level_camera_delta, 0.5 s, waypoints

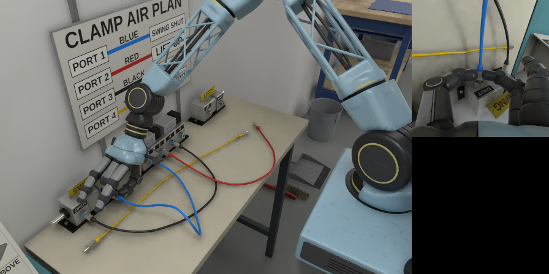R -245 685 672, -30 82 -49, -42 -57 -70, 6, tips 0 -17 158, 30 95 176, 0 12 161, -30 95 176. Camera 726, 0 58 81, 100 0 0

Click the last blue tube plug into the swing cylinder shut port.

R494499504500500500494t500515491i500500500m500476483r500500500
